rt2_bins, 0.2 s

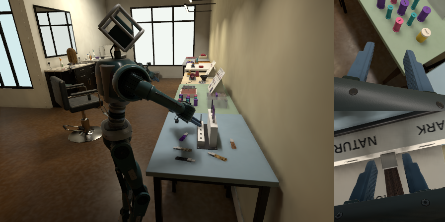R 513 -104 61, 72 -45 -53, 52 85 -1, 38. L 413 462 268, 74 27 -62, 34 -94 0, 44. Base. Camera -149 -1133 619, 36 86 -36, 92 -39 -2

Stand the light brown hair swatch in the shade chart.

0 124 130 133 128 128 128 167 128 128 128 128 128 128 153 128 128 128
